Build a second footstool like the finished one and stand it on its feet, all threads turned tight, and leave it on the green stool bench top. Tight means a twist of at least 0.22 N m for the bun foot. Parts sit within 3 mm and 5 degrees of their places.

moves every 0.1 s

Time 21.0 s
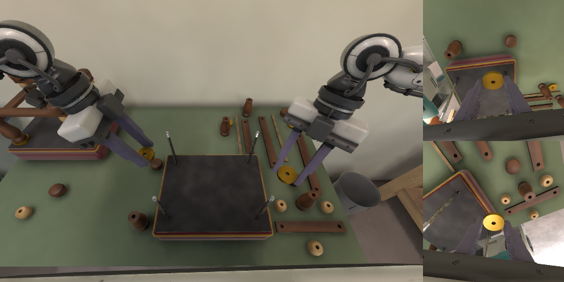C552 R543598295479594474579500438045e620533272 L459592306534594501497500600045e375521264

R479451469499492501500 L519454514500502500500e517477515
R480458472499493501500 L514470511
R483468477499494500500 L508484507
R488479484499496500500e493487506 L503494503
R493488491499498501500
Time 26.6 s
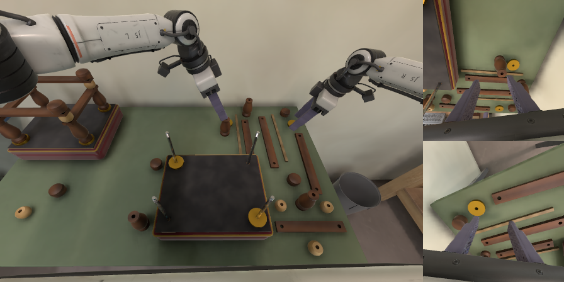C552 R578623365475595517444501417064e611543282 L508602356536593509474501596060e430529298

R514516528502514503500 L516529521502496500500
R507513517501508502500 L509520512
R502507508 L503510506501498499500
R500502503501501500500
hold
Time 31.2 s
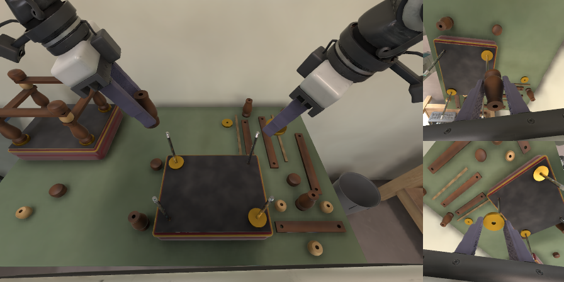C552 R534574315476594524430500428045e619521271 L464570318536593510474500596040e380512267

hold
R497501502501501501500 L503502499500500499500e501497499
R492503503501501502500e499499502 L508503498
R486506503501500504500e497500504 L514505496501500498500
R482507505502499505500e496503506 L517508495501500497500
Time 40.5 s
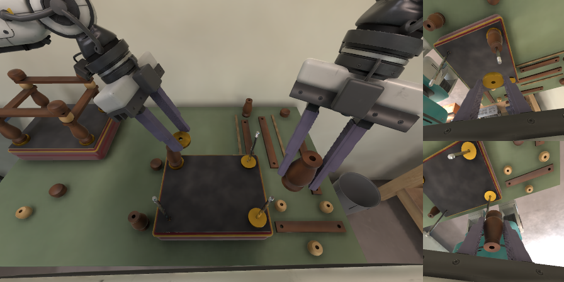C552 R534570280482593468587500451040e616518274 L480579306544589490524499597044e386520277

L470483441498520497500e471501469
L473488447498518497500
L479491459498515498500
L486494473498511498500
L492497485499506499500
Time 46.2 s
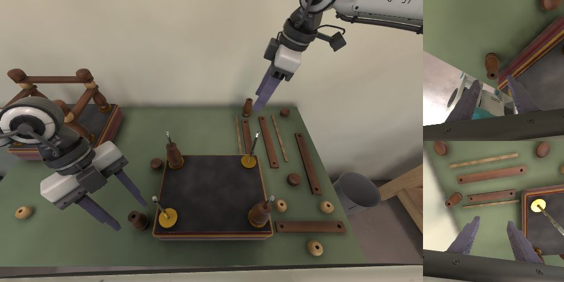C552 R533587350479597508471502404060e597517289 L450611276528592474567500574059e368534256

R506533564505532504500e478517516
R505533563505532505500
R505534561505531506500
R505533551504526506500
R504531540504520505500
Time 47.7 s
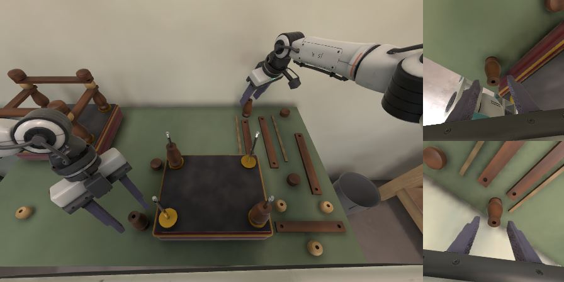C552 R536619390479593531416500446060e576539300 L450618276528592474567500574059e369536256

R500532499 L500532501
R500531500 L500531500
R500524500 L500524500
R500515500 L500515500
R500506500 L500507500
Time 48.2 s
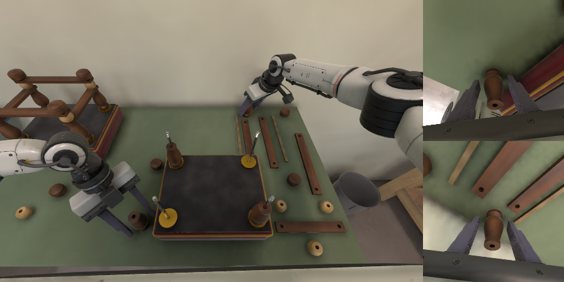C552 R536631390479593531416500446060e572547300 L450631276528593475567500574059e370542259

hold
R500500500
hold
R501500500500501499460 L500499500500500500460
R500500500500501499460 L500499500500500500460
R499499500500500500460 L500500500500500500460
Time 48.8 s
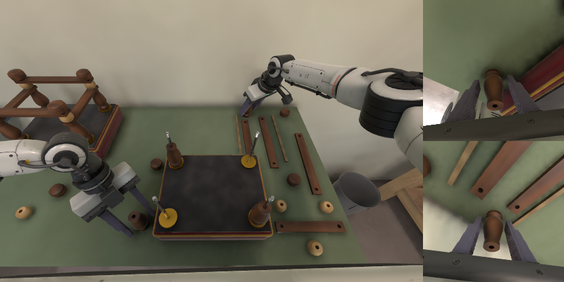C552 R536631390480593532416501446041e572547300 L450631276528593475567500574054e370542259

R500500500500499500460
R501500500500500500490 L500500500500500500460
R500500500500500500490 L500500500500500500490
R500499500500500500490 L500499500500500500490
R500493497 L500492500500500500490
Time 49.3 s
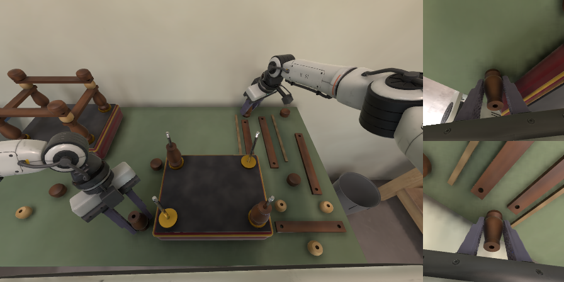C552 R536631390480593532416500446040e572547300 L450631276528593475567500574040e370542259

R500485494 L501482501
R500473485 L503465501e497485497
R499463475 L505450501e498480499
R500458462 L510439503500501501500
R500458453499501501500 L515435504
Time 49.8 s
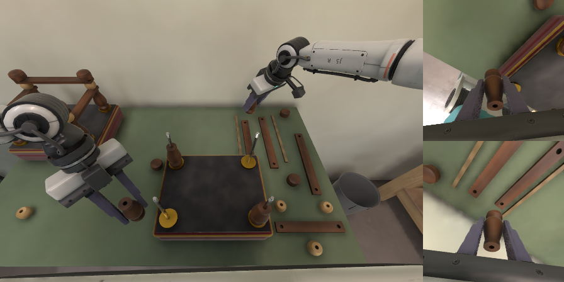C552 R536616379480592533416501446040e588532297 L453610277528593476567499574040e370534258

R500459448e536461477 L518434505499502500500e510474515
R499460447 L520435505499502499500e515470517
R499460447498501500500 L521439506499502499500
R499460447 L521447506
R499460448499501500500 L517463505499501500500
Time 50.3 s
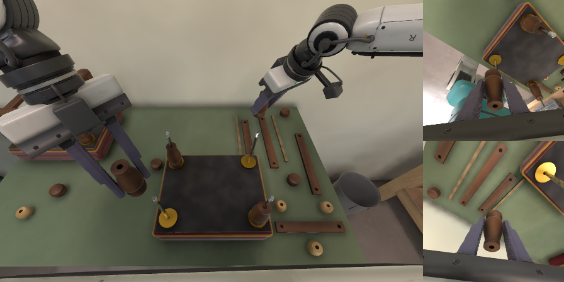C552 R535591348480592533414500448040e606514282 L464574281527593474570500572040e377520266

R499460448 L511478504500501500500
R499461446 L506490502
R499464446499501499500e515482473
R499472448
R499479454
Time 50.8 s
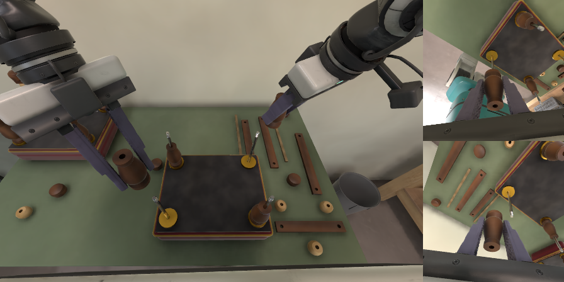C552 R535573320481592534414501449040e616505268 L466570281527593474570500571040e380517269

R500487466
R500493479
R500497490
hold
R500500500 L500499500
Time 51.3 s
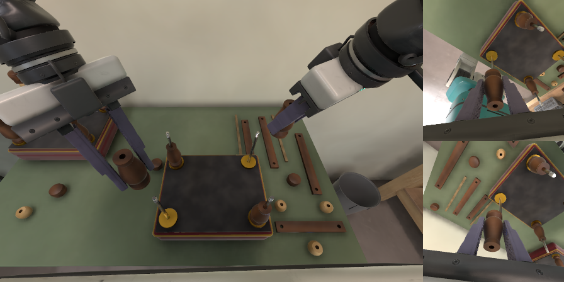C552 R535570312481593533414500449040e618504263 L466570281527593474570500571040e380517269

hold
R499500501 L500500500
R496501502500501501500 L502502498500500499500
R491503505 L506504494
R485506509501500502500 L510506490501500498500
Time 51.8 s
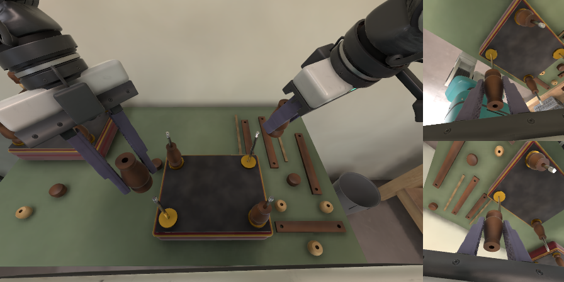C552 R532571313481592533413500450040e617504265 L468571279528593474570499571040e380517269

R480508511 L513508487501500497500
R483507509501500502500e488495512 L511506489501500497500
R489505506501500502500 L507505493500500498500
R495506503 L503506496
R499509500 L501509499
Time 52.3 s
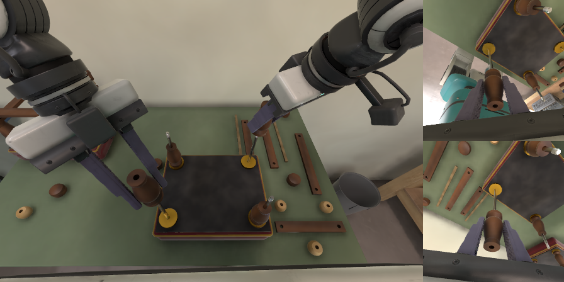C552 R526575317478592534413498450040e611503271 L472575275531592475570496571040e380519270

R501510500 L499511500
R501511500 L499512499
R501513499 L499512500
R501515499 L499514500e500502500
R500523500499500497500 L500523500499500503500
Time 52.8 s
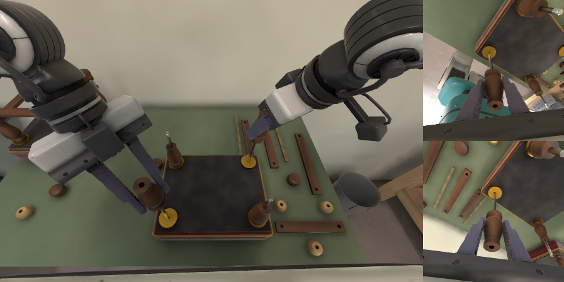C552 R526582317477591534414497450040e612505272 L472581275531592475570495571040e379521270

R500533500498500495500 L500533500499500505500
R500544500e487510518 L500544501
R500549500499500499500e490516517 L500549500500500501500
R499544500e492519515 L500544500
R500535500e493518512 L500535500500500500500
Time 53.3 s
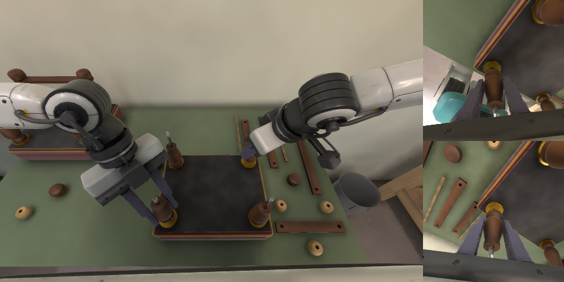C552 R526606317482593532413500450040e606512281 L472606275527593474570500571040e382529275

R501523500 L500523500
R500512500 L500512500
R500505500 L500505500
hold
hold
L500496500
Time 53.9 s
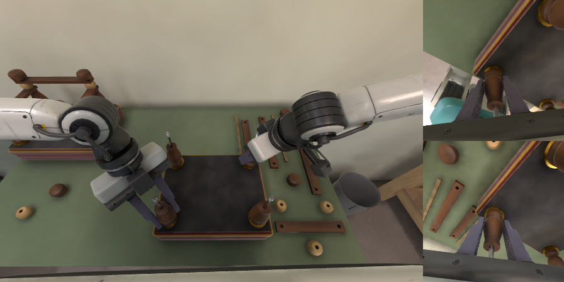C552 R526611317482593532414500450040e605516284 L472611275527593474570500571040e382533276

L500491500
L500488500
L500489500
L500494500
hold
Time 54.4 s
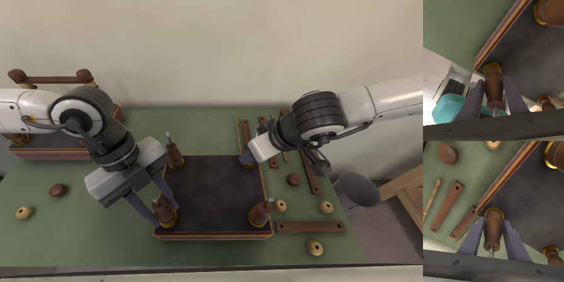C552 R526611317482593532414500450040e605516283 L472606275527593474570500571040e382531275

hold
R500501499500500500515
hold
hold
R500501500
hold
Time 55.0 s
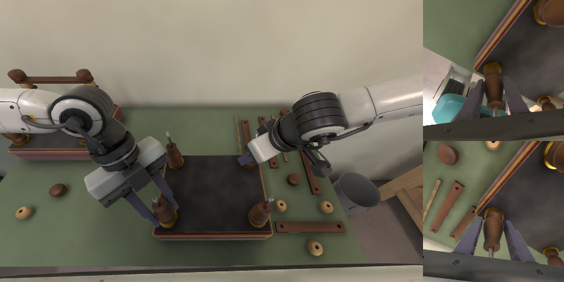C552 R526611317482593532413500450048e605516283 L472606275527593474570500571040e382531275

hold
R500498500 L500498500
R500492500 L500493500
R500483500 L500486500
R500467500 L500473500e499486497
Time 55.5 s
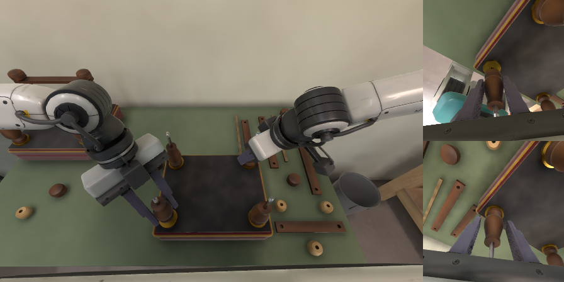C552 R526607317482593532414500450055e606515282 L472603275527593474570500571040e382530275

R501452501 L499461499e499480495
R504442501500501500500 L499451499e498477493
R507439501 L497447499e498478492
R513450502499502499500 L489453497499498500500e491484485
R520466503499503499500 L479464494499496500500e484491477
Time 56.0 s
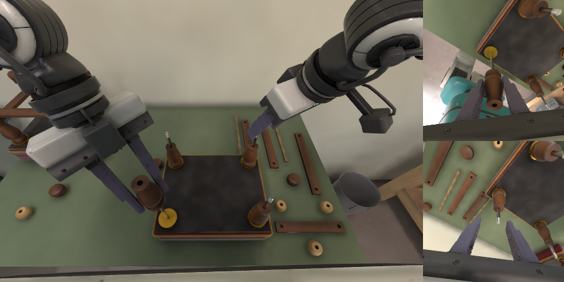C552 R529579317482593533413500451055e611503271 L470578275528593475569499572040e379519270

R526490504500504500500 L468475490499495500500e478499468
R531514505500505500500 L466483490499494500500
R532539506500505500500 L474490492499495501500
R528553505500505499500e514524495 L484495496499497501500
R523556504500504499500 L492499499
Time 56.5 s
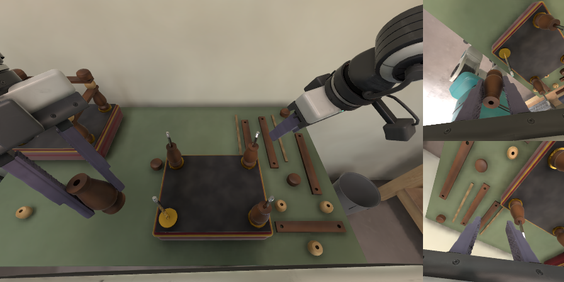C552 R545589320485593534409500459055e621513264 L456569271530592476563500578040e370520255

R517550503500503500500e509528500 L497500500500499500500
R512536501e506524500
R507522501
R503509501
R501503500
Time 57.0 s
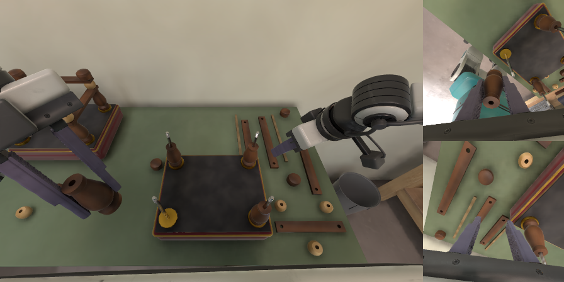C552 R551606321486593534408500461055e624522264 L456569271530592477562500579040e369520254

hold
hold
B500500499
B498500490
B495500474
R501499499500501500500 B492500456
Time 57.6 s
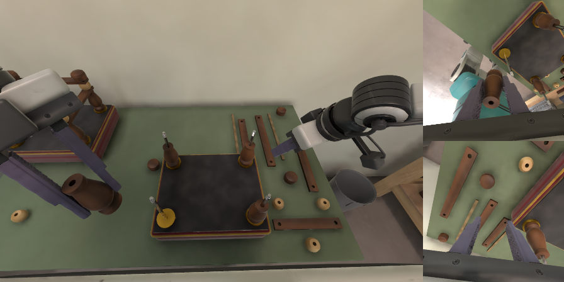C552 R551607321486593534408500461055e624522264 L456569271530592476562500579040e369520253

R502499499 B490500444
L501500500 B490501440
B490501442
B491501451
B494500466
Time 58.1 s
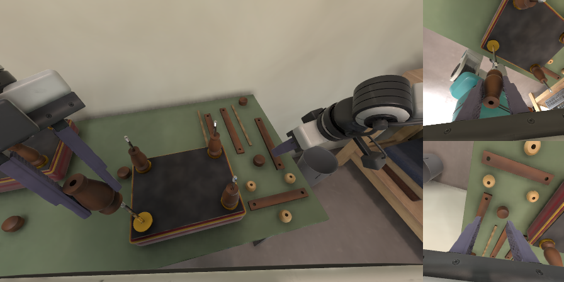C552 R551606321486593534407500462055e624522264 L456569271530592476562500578040e369520254

B497500484
R498501501
hold
hold
hold
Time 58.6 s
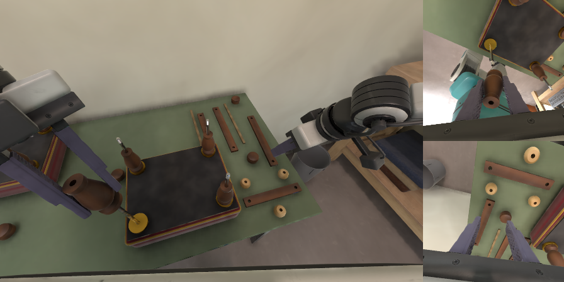C552 R551607321486593534407500462055e624522264 L456569271530592477562500579040e369520254

R500502497499496499484
R499504494499490497500
R498508490498481494500
R496512485496473492500e500506504
R496515482495468492500
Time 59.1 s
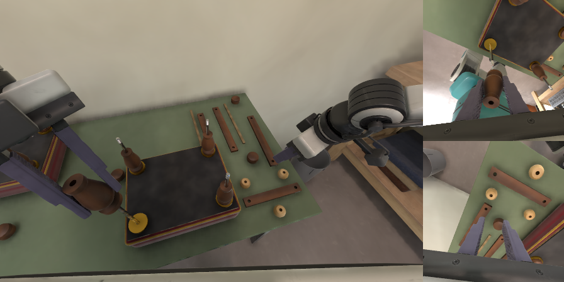C552 R550610317486595527421506439039e623523266 L456569271530592477562500579040e369520254

R496516480495465493500
R496516479496463494500
R496516479496462495500
R496517480496462496500e495501508
R496519480496463498500
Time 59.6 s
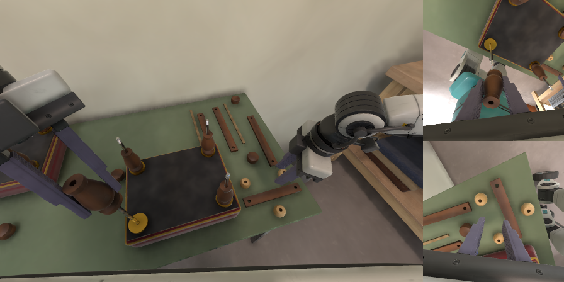C552 R548619305484598508480505402039e621525269 L456569271530592477562500579040e369520254

R496520482496466499500e496513508
R497521485497471500500e497517507
R498517489498479501500e496510506
R499511493499488501500e498504503
R500506497499495500500
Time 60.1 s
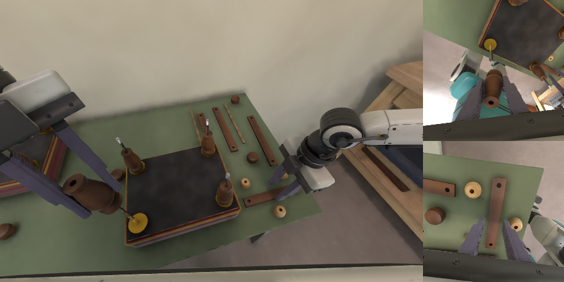C552 R546628298483598495526500403039e620531272 L456569271530592477562500579040e369520254

hold
hold
hold
R499506500
R499512500501500500500
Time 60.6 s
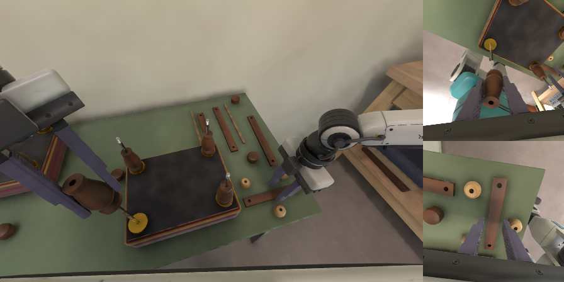C552 R546630298484598495527500404039e619531273 L456569271530592477562500579040e369520254

R500515500
R500514500
R500509499
R500503500
hold
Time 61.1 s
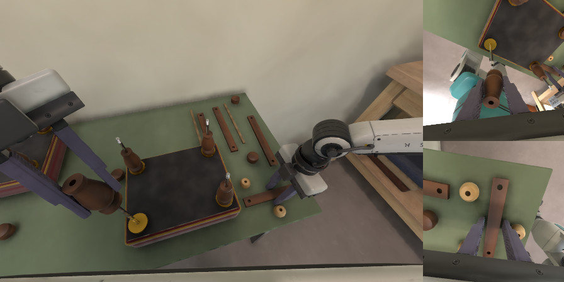C552 R546635298484599496527500404039e618534275 L456569271530592477562500579040e369520254

hold
R500500500500500500461
hold
hold
hold
R500499500
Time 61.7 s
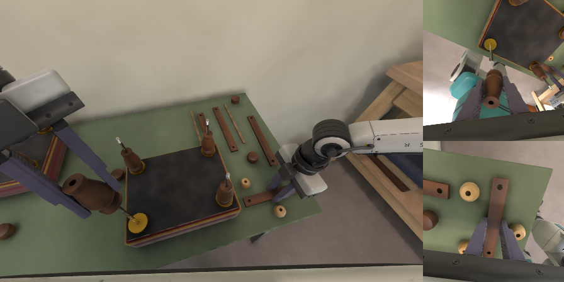C552 R546635298484599496527500404027e618534275 L456569271530592477562500579040e369520254

R500493500
R499485500
R497472501500499500500
R495460502
R492449503500499500500e500477496
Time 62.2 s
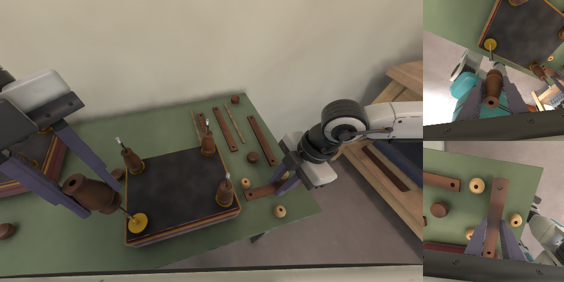C552 R545624299484599496528501404027e620529272 L456569271530592477562500579040e369520254

R488443504500498500500e497474499
R485441505499497500500e492474503
R483442506499497500500e489475505
R480444507500497500500e485476508
R478448508500497500500e482476510
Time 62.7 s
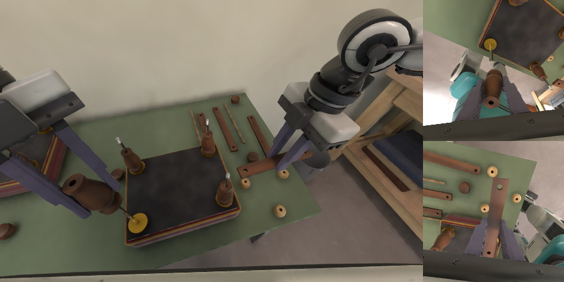C552 R535589302484599495533501406027e615515274 L456569271530592477562500579040e369520254

R476462509500497500500e479480513
R475479509500496500500e478487516
R476500509500496501500e478497518
R477515509500497501500e480503518
R483518507500498500500
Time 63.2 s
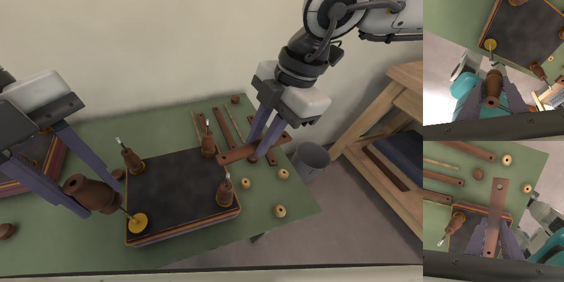C552 R522585306484599493539500408027e603510282 L456569271530592477562500579040e369520254

R490513504500499500500
R495507502
hold
R500500500
hold
B500500501
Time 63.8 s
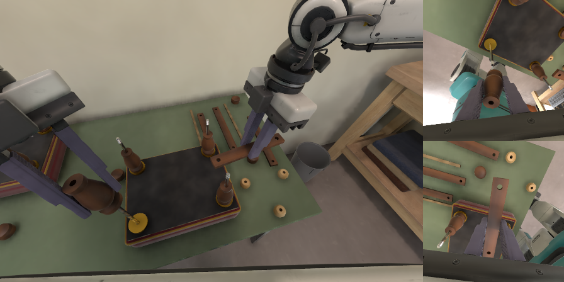C552 R521588307484599493539500408027e601511285 L456569271530592477562500579040e369520254

B500500511
B500500528
R499500500500499500500 B500500545
B500500556
L499500499 B500500559
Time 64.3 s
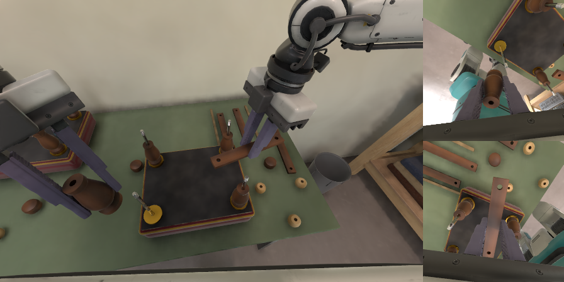C552 R520588307484598493540500408027e602511283 L456569271530592477562500579040e370520257

B500500554
B500500542
B500500525
L501500501
R501500500
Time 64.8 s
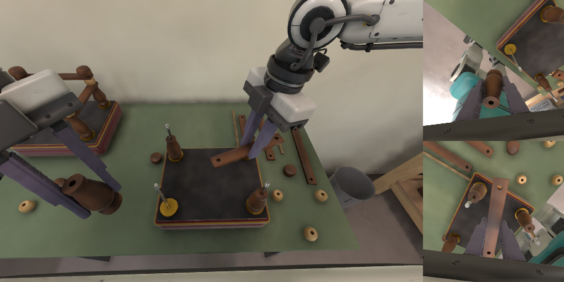C552 R521588307484599493540500408027e601511285 L456569271530592477562499579040e369520253

hold
hold
hold
R500496500500496500500
R500492499501491499500
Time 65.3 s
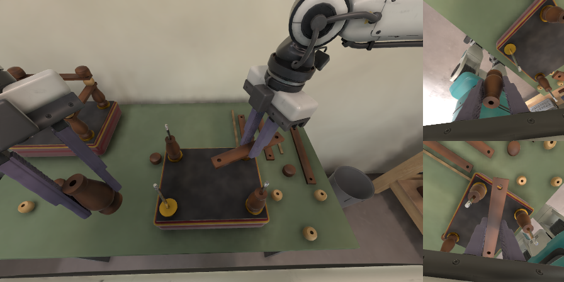C552 R521587307484599493544500410027e601511285 L456569271530592477562500579040e369520254

R499485498501483499500
R499480497501475499500
R499477496501469499500
R499479496501465498500
R499484496500463499500e487496506
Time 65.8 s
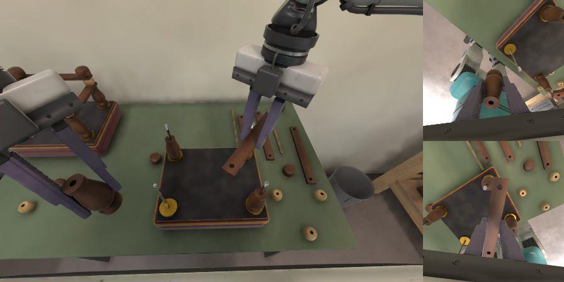C552 R520576305492599488584500446027e597509287 L456569271530592477562500579040e369520254

R499489496499463499500e488498506
R499494496498465500500e489502507
R499499497498468500500e490504507
R499501498499477501500
R499501499499486501500
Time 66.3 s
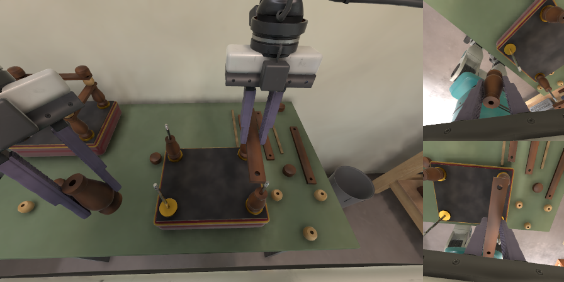C552 R520574304499599483600500498027e591510290 L456569271530592477562500579040e369520254

R500500499499493500500
hold
hold
R505503500502500502500
R511506501503500504500
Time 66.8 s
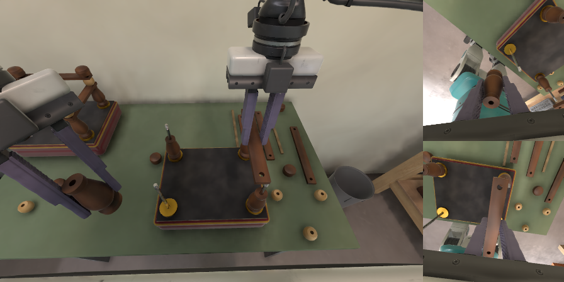C552 R521575304499599485600502503027e592511290 L456569271530592477562500579040e369520254

R513507501503500505500
R511507501503500505500
R507507500
R503509500
R501511499
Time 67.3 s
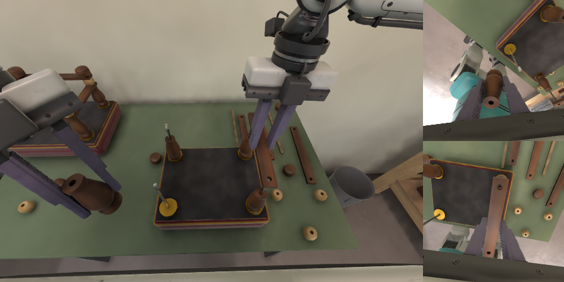C552 R525579304493599488600507503027e600515287 L456569271530592477562500579040e369520254

R501512499
R501512499
R501512499
R500513499499499499500
R501515500498500498500
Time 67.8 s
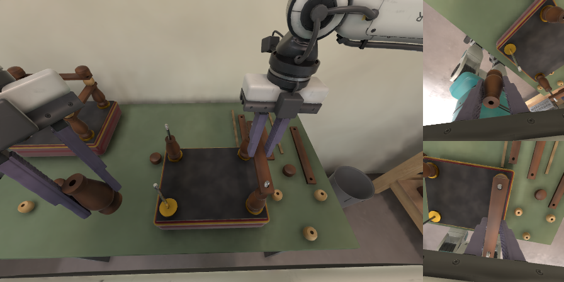C552 R525586303494599487600507503027e601518287 L456569271530592477562500579040e369520254

R500519500497500496500e489503508
R500522501497500494500
R499517501498500495500
R499511501
R500505500
